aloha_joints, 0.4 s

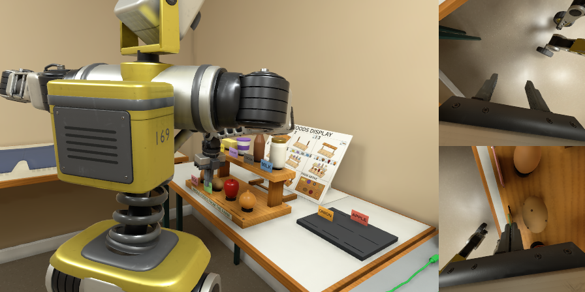R joints 77 5 -101 67 -100 67 15, 497 32 70, 9 10 -99, 76 -65 0, 1. L joints 94 73 -110 119 -97 75 -32, 360 311 143, 0 0 -100, -98 -19 0, 59. Torso joints 452. Base. Camera -445 -295 462, 93 28 -24, 30 -95 3
[1.642, 1.269, -1.919, 2.082, -1.695, 1.317, -0.559, 0.53, 1.349, 0.091, -1.755, 1.171, -1.738, 1.169, 0.269, 0.01, 0.452, 0.000, 0.000, 0.000]

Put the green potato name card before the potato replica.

[1.642, 1.269, -1.919, 2.082, -1.695, 1.317, -0.559, 0.53, 1.340, 0.071, -1.753, 1.127, -1.734, 1.163, 0.243, 0.00, 0.452, 0.000, 0.000, 0.000]
